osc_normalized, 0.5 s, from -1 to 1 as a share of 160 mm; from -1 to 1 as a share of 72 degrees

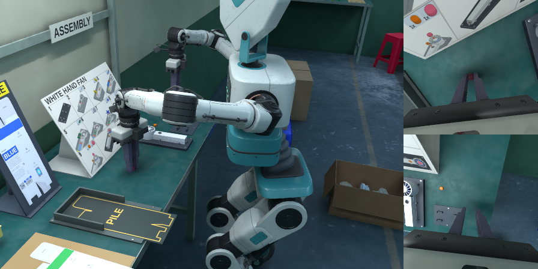R 357 -281 107, 0 0 -100, -25 -97 0, 30. L 472 178 15, 0 0 -100, -53 -85 0, 19. Base. Camera 235 1311 755, 0 -88 -47, -100 -2 4

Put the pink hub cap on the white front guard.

[0.000, 0.000, 0.000, 0.000, 0.000, 0.000, 0.53, -0.004, -0.063, 0.280, 0.000, 0.000, 0.000, 0.76, 0.000, 0.000, 0.000]
